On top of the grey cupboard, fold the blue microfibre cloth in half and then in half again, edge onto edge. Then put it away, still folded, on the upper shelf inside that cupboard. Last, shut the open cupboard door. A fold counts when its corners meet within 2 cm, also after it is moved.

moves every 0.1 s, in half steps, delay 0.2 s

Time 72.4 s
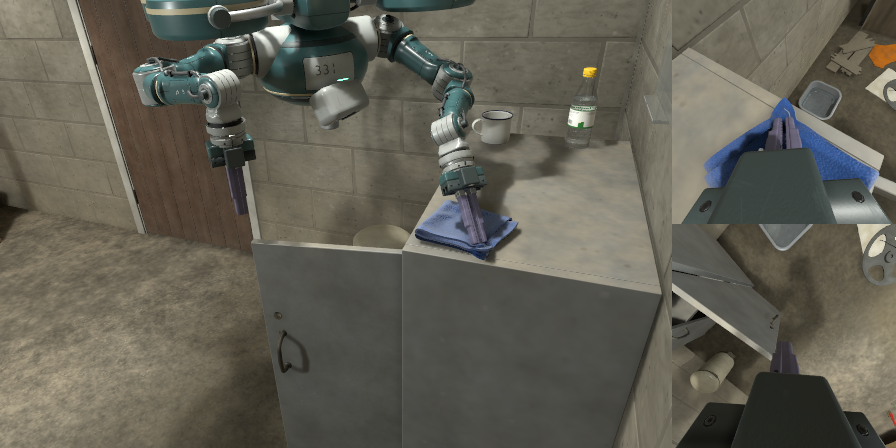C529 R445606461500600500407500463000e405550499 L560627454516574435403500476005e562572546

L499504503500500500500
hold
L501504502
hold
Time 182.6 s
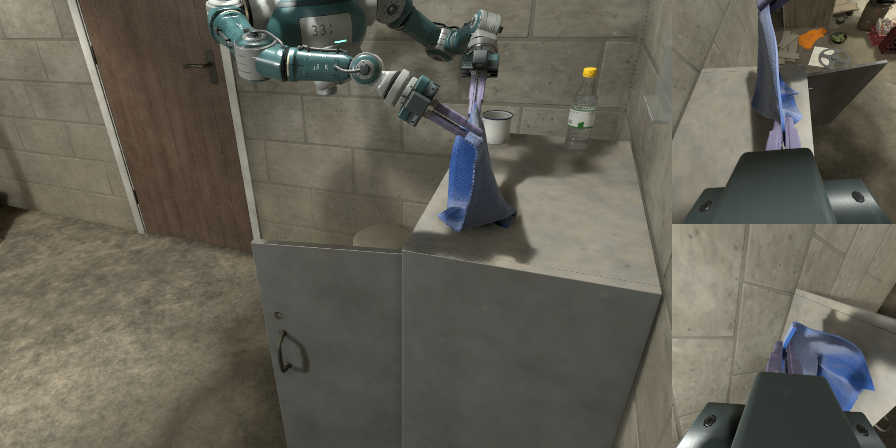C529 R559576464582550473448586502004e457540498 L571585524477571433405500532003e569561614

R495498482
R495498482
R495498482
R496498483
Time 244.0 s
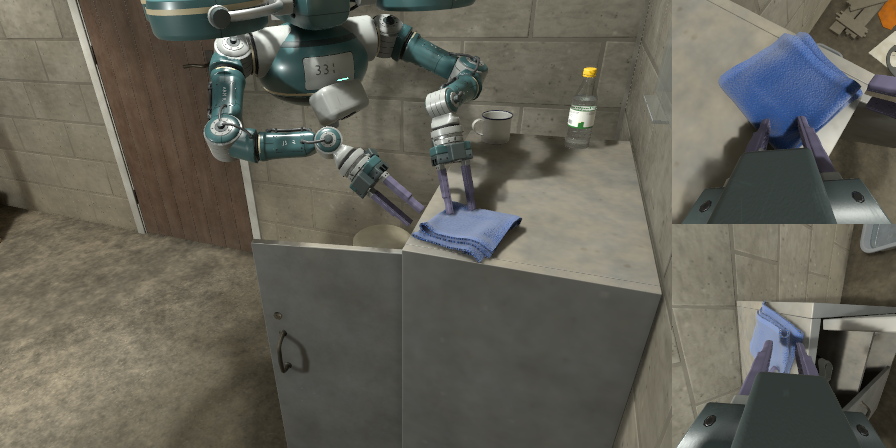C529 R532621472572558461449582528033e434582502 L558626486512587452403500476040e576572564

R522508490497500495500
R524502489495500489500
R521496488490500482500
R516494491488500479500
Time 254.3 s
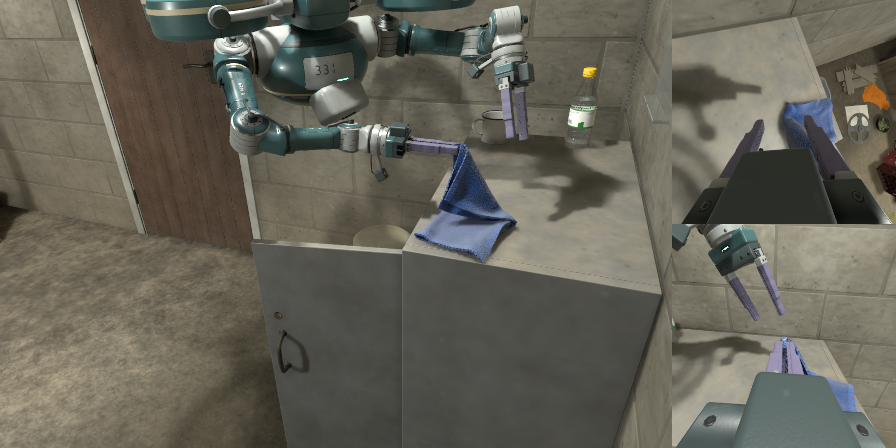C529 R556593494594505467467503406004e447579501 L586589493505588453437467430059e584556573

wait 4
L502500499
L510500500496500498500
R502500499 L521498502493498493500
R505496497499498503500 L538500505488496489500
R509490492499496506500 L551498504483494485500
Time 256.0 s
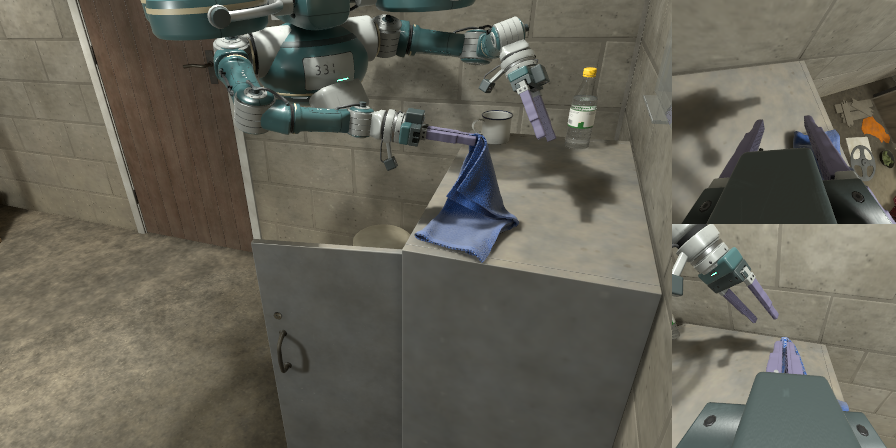C529 R564585487596514474474500404004e452566497 L600589490523577440440463429059e585558579

R527484476502494506500
R526486477502494506500
R519488482501494504500
R513492486499496503500
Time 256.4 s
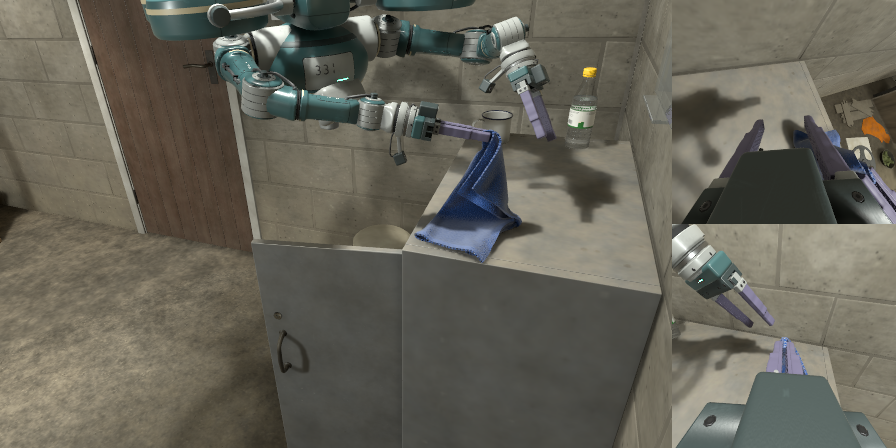C529 R569582482596519479478500402004e457559497 L600589490523577440440463429059e585558579

R505496494
hold
hold
hold
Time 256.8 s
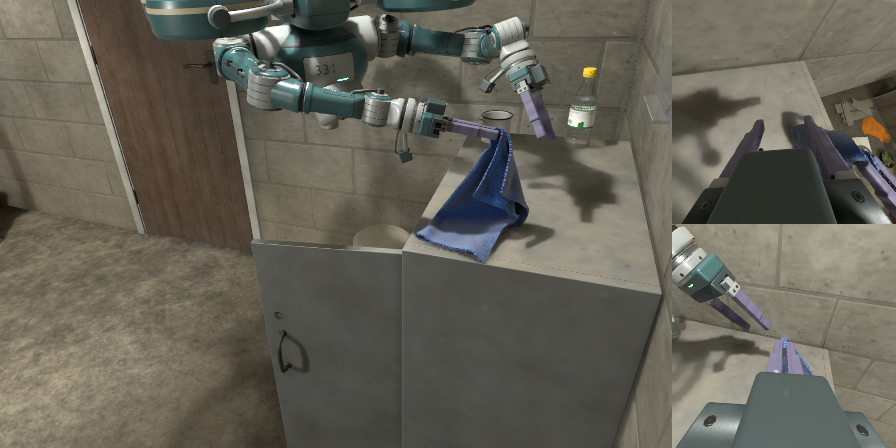C529 R572581480596521481480500402004e460556498 L600589490523577440440463429059e585558579

hold
hold
hold
hold
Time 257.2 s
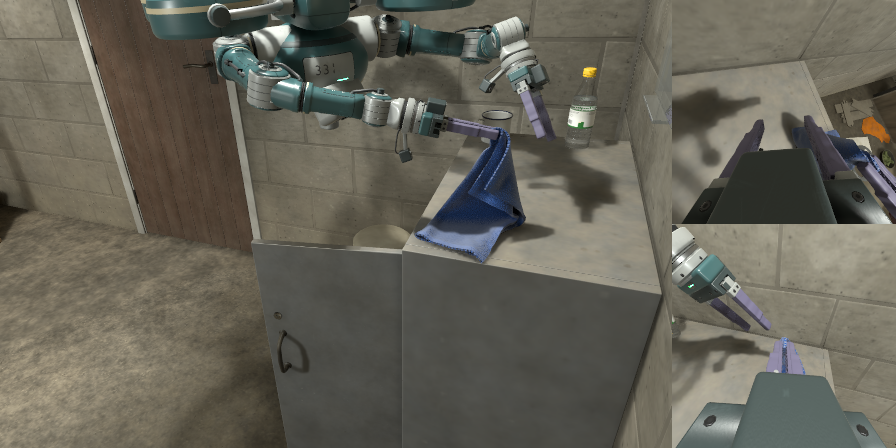C529 R572581480596521480480500402004e460556498 L600589490523577440440463429059e585558579

hold
hold
hold
hold
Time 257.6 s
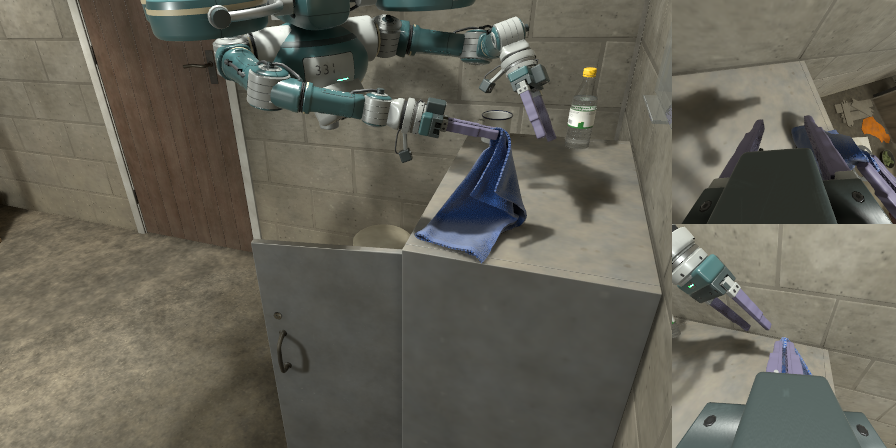C529 R571581480596521480480500402004e460556498 L600589490523577440440463429059e585558579

hold
hold
hold
hold
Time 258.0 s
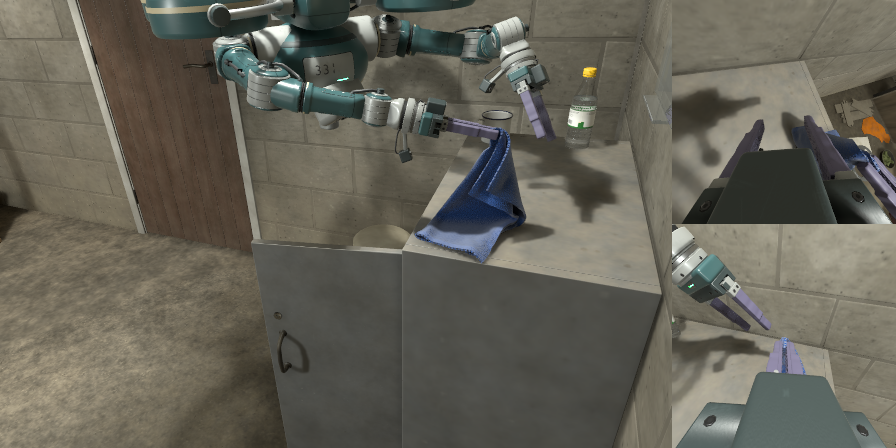C529 R571581480596521480480500402004e460556498 L600589490523577440440463429059e585558579

hold
hold
hold
hold
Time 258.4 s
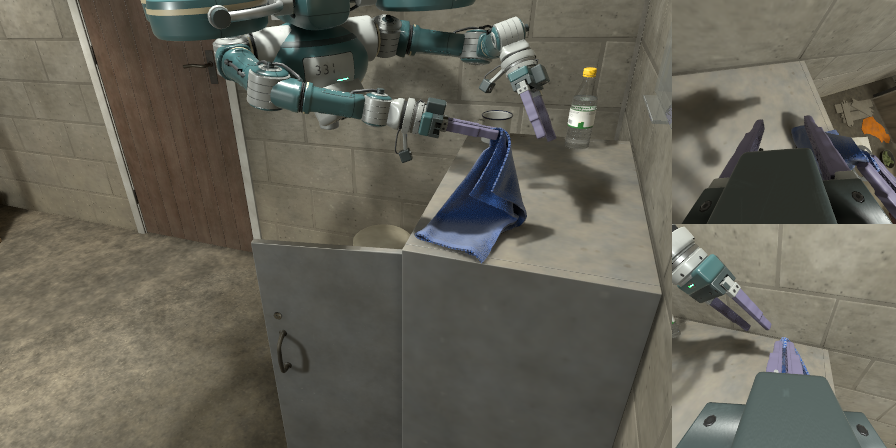C529 R571581480596521480480500402004e460556498 L600589490523577440440463429059e585558579

R496504505500502500500
R491508511499504496500
R481514518498508494500
R474516525498512490500e473540497
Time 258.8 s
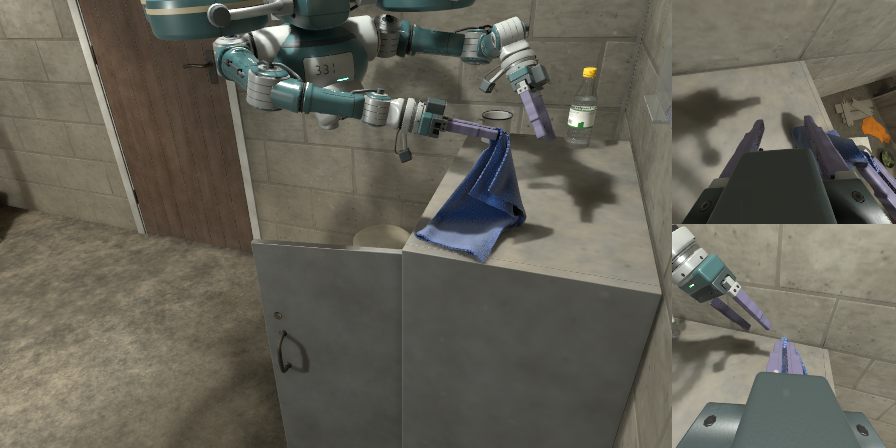C529 R571581480596521480479500402004e460556498 L600589490523577440440463429059e585558579

R471518528496514488500
R470518530496514488500 L500500500499500498503
R471520528498514490500 L499500498502504496500
R472520527498514490500 L496498498505510494504
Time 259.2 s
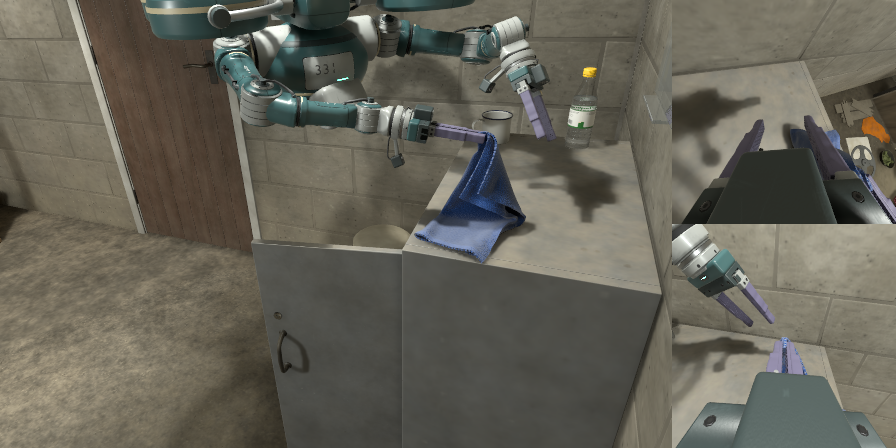C529 R566585485595514472472500404004e456563498 L600589490523577440440463429059e585558579

R475520524496514491500 L494496495510518490500
R477520523495514489500 L493496493514524488506
R478520520496514491500 L492496491516526484500
R478520520496514491500 L489496491516528484500
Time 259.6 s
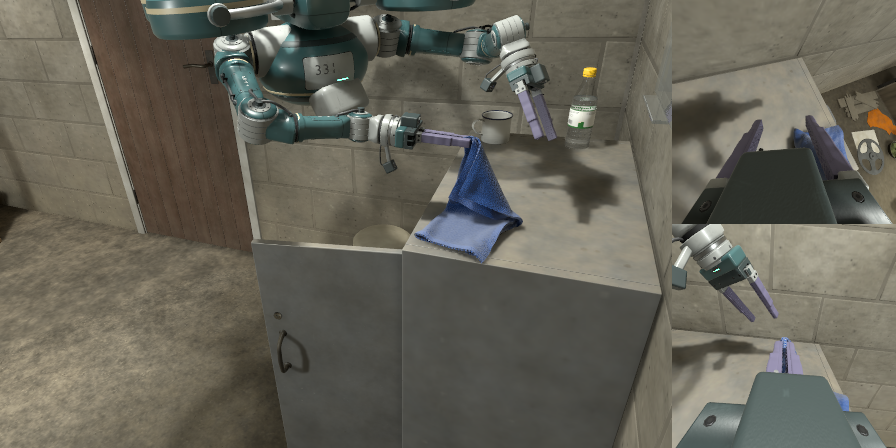C529 R561588490593507463463500407004e452573500 L600588489522578442433469433065e585558578

R481514518497512492500e501526516 L490494492516530484500
R487512514497508495500 L490494492516530484504
L490494492516530484500
R499502503500502500500 L489496491517528483500
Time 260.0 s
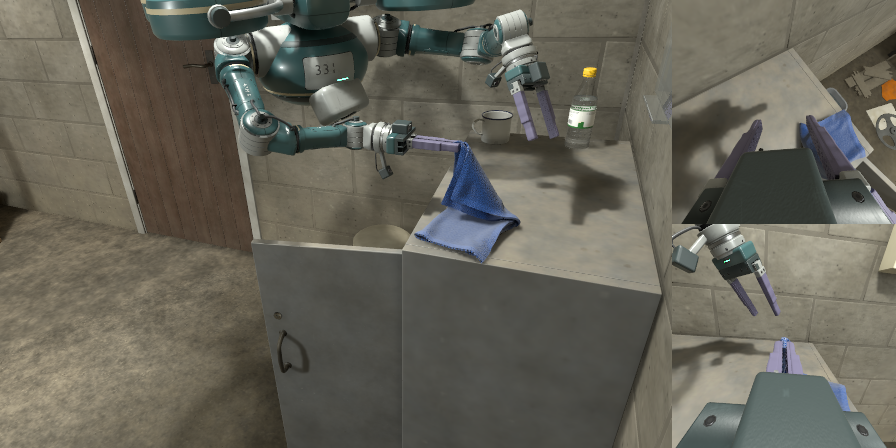C529 R557592494590501455455501410004e451581504 L598587488520582447418483445068e584557573

R500500500 L488496489516528484500
L485498486516530484500
L480500482515532487500e488484469
L477502477514532488500
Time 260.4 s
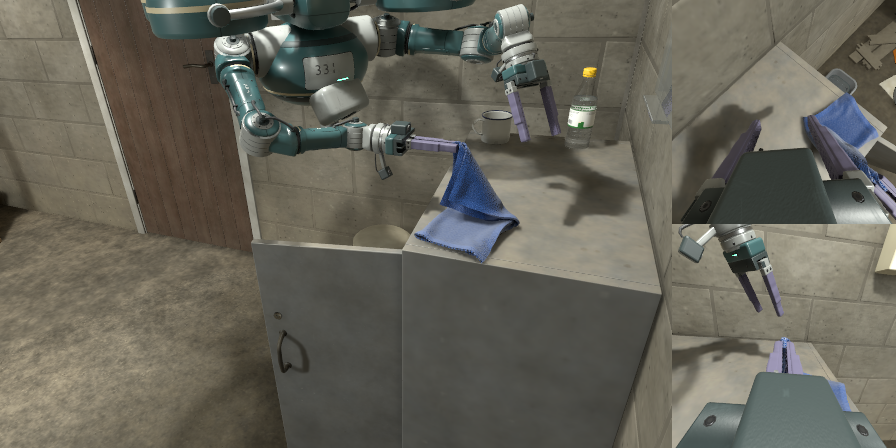C529 R556592495589500454454500411004e451581504 L595587486519586452408498461069e582555567

L476502475511532488500
L473504475511532488500
L473506475513532486500
L475504474513532486500
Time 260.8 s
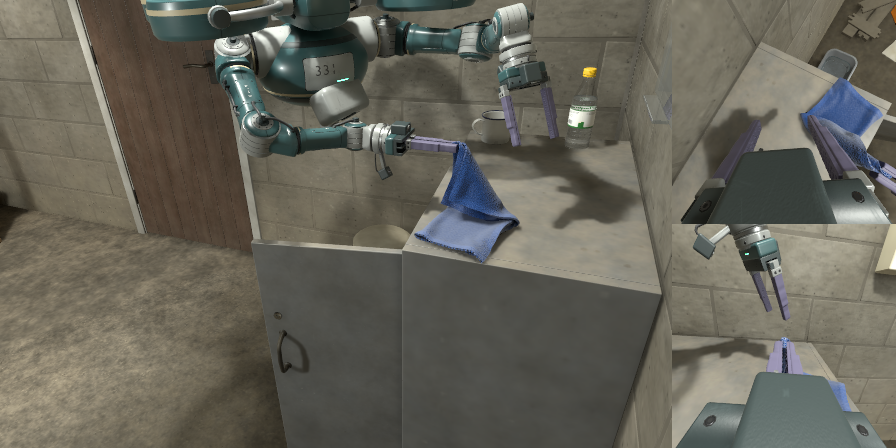C529 R556592495589500454454500411004e451582504 L591587481516588456402509482069e580552561

L475504474511532488500
L475504474512532489500
L473506475512532489500
L474504477511532488500
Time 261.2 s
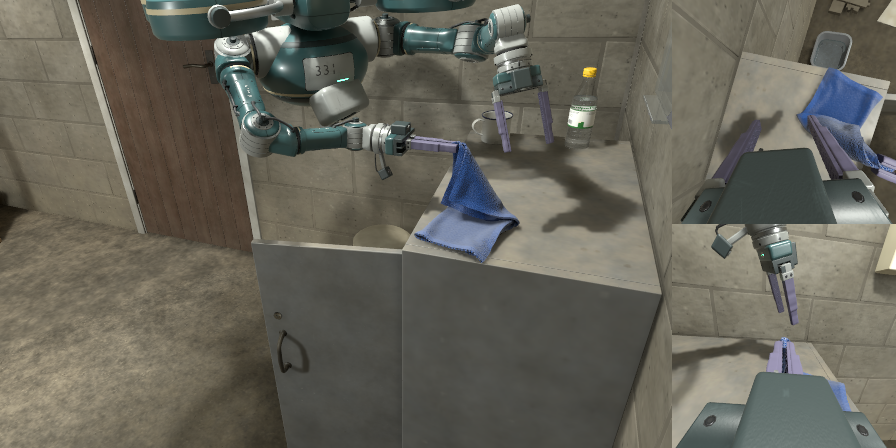C529 R556592495589500454454500411004e451581504 L586588476515591460402518505069e575551554

L480502482508524490500
L488502486505516494500
L495502493503508498500
L498500497502504499500
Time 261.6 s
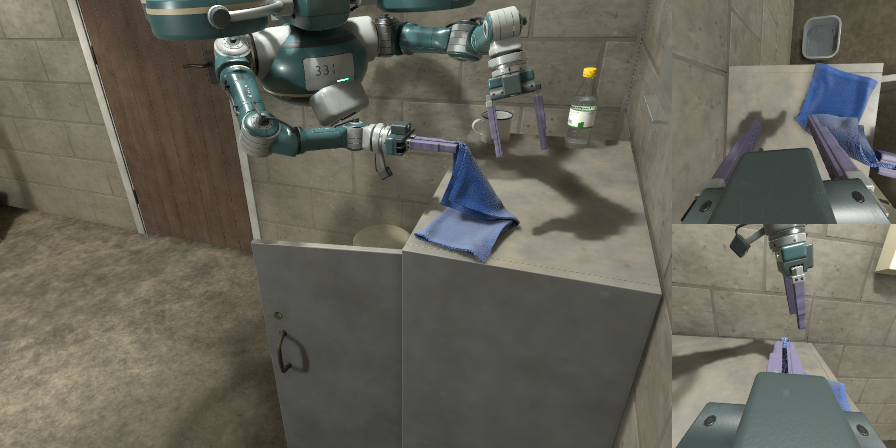C529 R556592495589500454454500411004e451581504 L581589472514592464406524524069e570549548

hold
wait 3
R497500495
R495502489
R488506479500498500500
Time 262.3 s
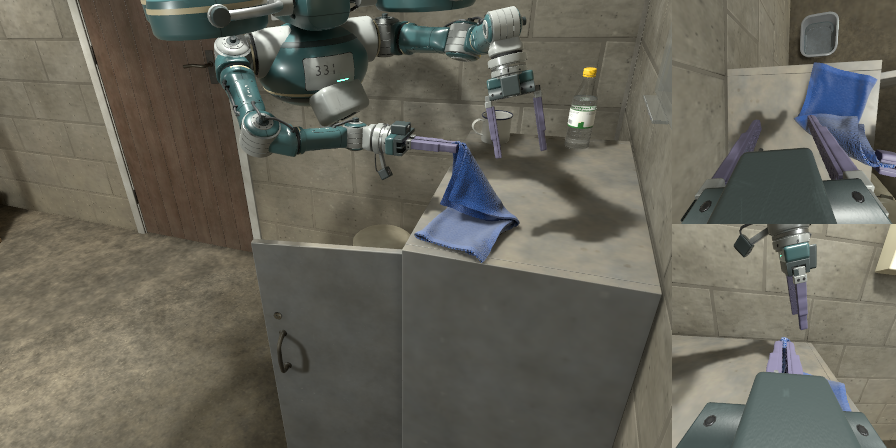C529 R556592495589500454454500411004e451581504 L581589472514593465407524527069e569548546

R483508473
R480508468499498498500
R482508466499498498500
R484510470
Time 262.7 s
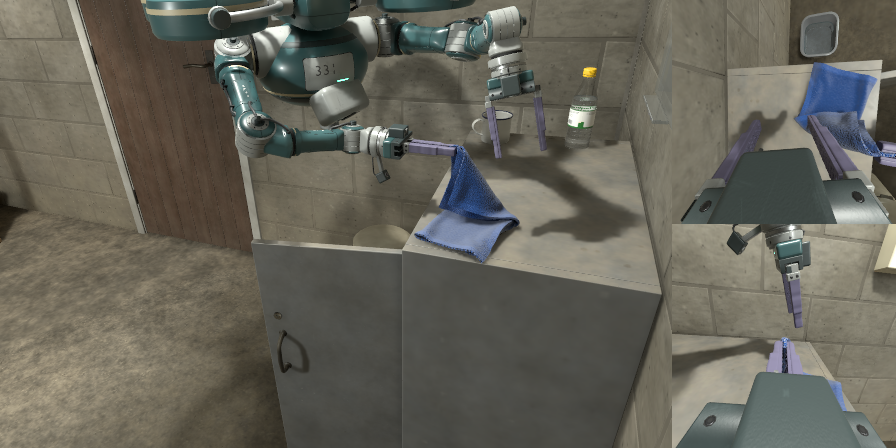C529 R554593491589500455455500411004e448581503 L581589472514593465407524527069e569548546

R483512473498498501500
R484514477500498500500
R485516479500498500500
R488518479500498500500
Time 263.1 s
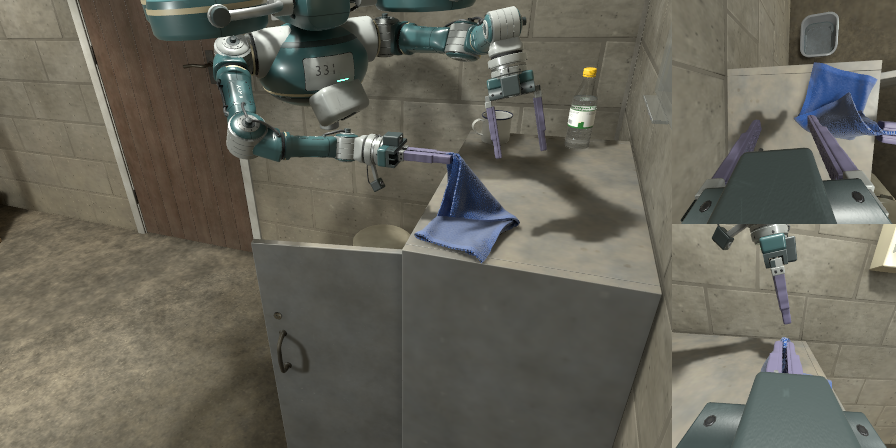C529 R551595485590500457457500410004e444581502 L581589472514593465407524527069e569548546

R488516479e489496498
R486516480500498500500
R486516480500498500500
R486518480500498500500
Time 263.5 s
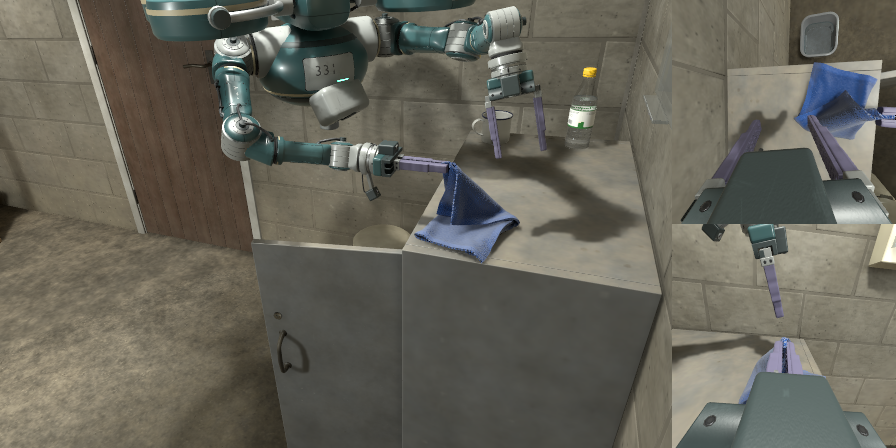C529 R549598481591500458458500409004e441582502 L581589472514593465407524527069e569548546

R487516482
R490518485
R493518490
R495514493
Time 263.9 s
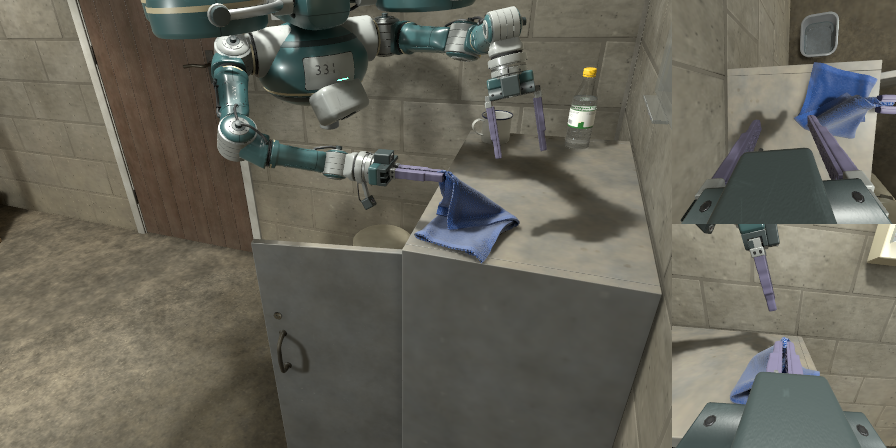C529 R546601478591500460460500409004e439582502 L581589472514593465407524527069e569548546

R498508497
R499504498
hold
R500502500500498500500
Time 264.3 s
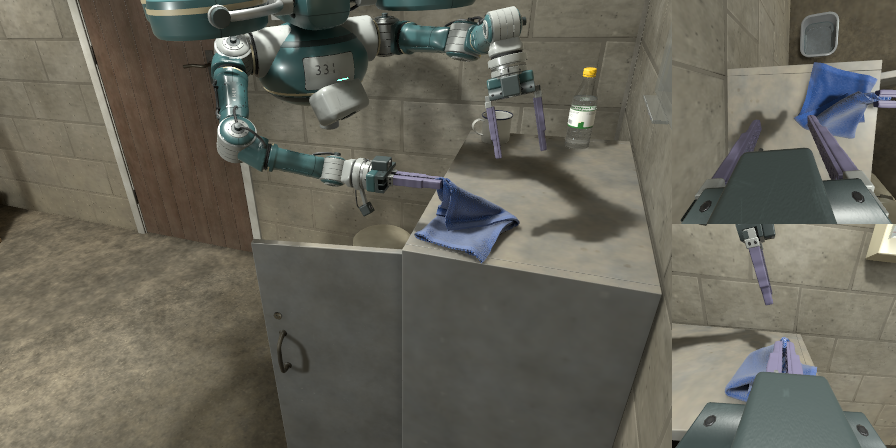C529 R545604476591500459459500409004e439583503 L581589472514593465407524527069e569548546

hold
hold
hold
hold
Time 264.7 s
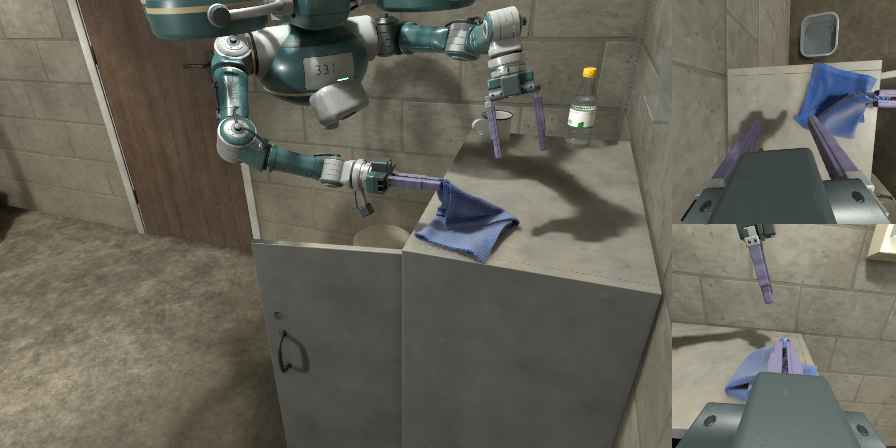C529 R545604476592500460460500408004e438584503 L581589472514593465407524527069e569548546

R505492507
R509484513
R517472525
R521464534
R528462544499498503500
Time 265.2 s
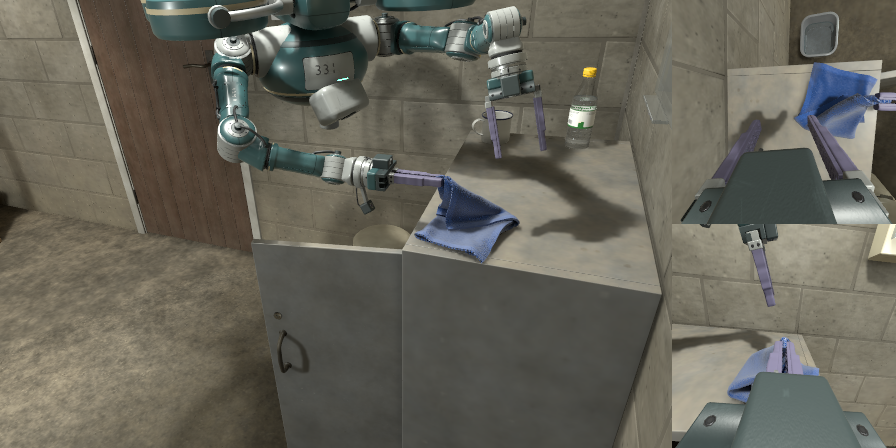C529 R546603478592500460460500408004e439583503 L581589472514593465407524527069e569548546

R530466547501494504500
R534472552502490506500e528472488
R533478555503488508500 L498500497500500500491
R537484557502484510500 L487500485496496501500
